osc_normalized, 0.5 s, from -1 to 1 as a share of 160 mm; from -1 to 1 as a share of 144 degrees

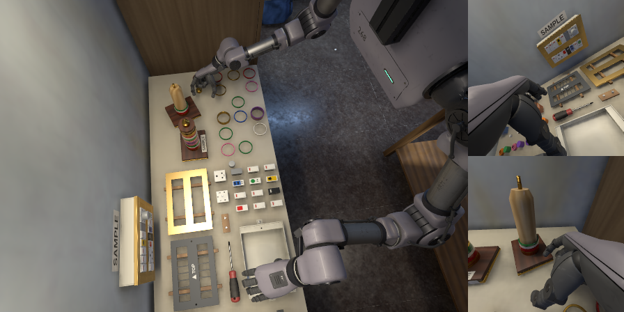R 431 -379 70, 23 49 -84, 85 -52 -7, 46, tips 15 5 123, 24 88 125, 5 44 73, -11 40 66, -27 37 59. L 433 360 258, 0 0 -100, -100 0 0, 96, tips 15 12 123, 26 -105 124, 5 -106 125, -16 -106 122, -40 -102 103. Base. Camera 505 304 1062, -11 -34 -93, -95 30 0

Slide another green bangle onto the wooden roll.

[-0.695, 0.197, -0.131, -0.023, 0.002, 0.081, 0.02, 0.000, 0.000, 0.000, 0.000, 0.000, 0.000, 0.000, 0.000, 0.000, 0.000, 0.000, 0.000, 0.000, 0.000, 0.000, 0.000, 0.000, 0.000, 0.000, 0.000, 0.000, -1.00, 0.000, 0.000, 0.000, 0.000, 0.000, 0.000, 0.000, 0.000, 0.000, 0.000, 0.000, 0.000, 0.000, 0.000, 0.000, 0.000, 0.000, 0.000]
